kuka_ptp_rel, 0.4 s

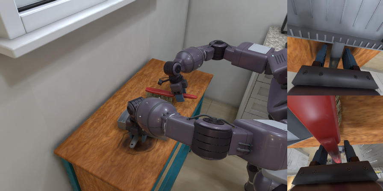R joints 131 41 -75 83 108 -101 63, 722 29 53, -37 -6 -93, 17 -99 -1, 49. L joints -24 137 55 84 -68 69 -53, 795 366 33, 0 1 -100, -99 -16 0, 46. Torso joints 24. Camera 468 914 783, 37 -68 -63, -87 -48 0

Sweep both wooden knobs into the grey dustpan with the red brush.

R: PTP_REL {A1 0.53, A2 -0.13, A3 0.27, A4 -0.56, A5 0.32, A6 -0.60, A7 -0.13}
R: GRIP(51.8)
L: PTP_REL {A1 0.79, A2 -0.24, A3 0.04, A4 0.13, A5 0.09, A6 0.78, A7 0.02}
L: GRIP(51.8)
